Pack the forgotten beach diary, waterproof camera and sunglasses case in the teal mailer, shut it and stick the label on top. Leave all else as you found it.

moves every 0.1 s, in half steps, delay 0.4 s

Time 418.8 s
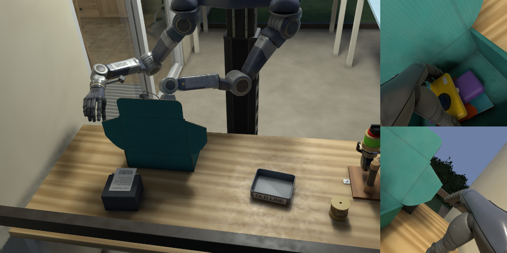C537 R392716555504577436504436423096t515488623i521606624m504606625r488607622l472604602e434715664 L453743542499600500521500598096t515514622i521398625m503397626r488397622l473405607e533708592

Lt502499501m501499500l499497498
Ll500501500
Lt501499500l500501501
Lt498499500
Lt498500500
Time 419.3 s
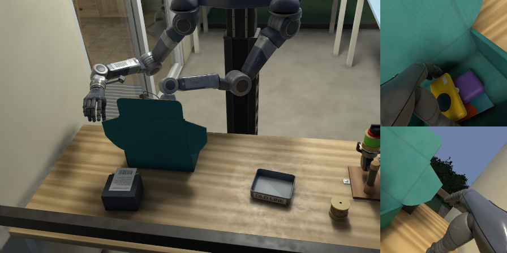C537 R392716555504577436504436423096t515488623i521606624m504606625r488607622l472604602e434715664 L453743542499600500521500598096t515516621i521392622m503391624r488390620l472392600e533708592

hold
hold
L504498499
hold
hold
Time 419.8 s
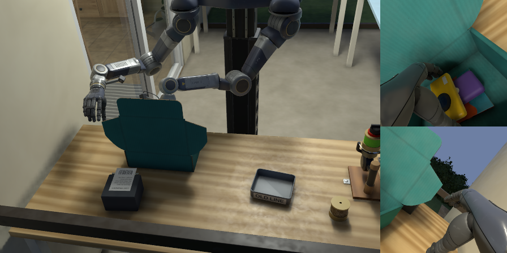C537 R392716555504577436504436423096t515488623i521606624m504606625r488607622l472604602e434715664 L453743542500600500521500598096t515516621i521392622m504391624r488390620l472393600e533708592

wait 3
R502496500t500502501i500499500m500499500r500499500 L502496502
R502492489502502500500t500514501i500491501m500490500r500491500l500496503 L502486502
R501484475504502501500t500515501i500488501m500487500r500488500l500494504 L502474502
R501470451511504504500t500509500i500489500m500488500r500490499 L502452502
R501458430515504503500t500504500i501497499m500495500r500496500l500494503e441444464 L502432502
R506452417509498502500t500503500m500499500r500496500l500495502e443440445 L502420502
R509450412498494502500t500501500i500499500m500498500l500495502e460452431 L504416501496500499500t500495502i500501501m500505501r500504502l500505503
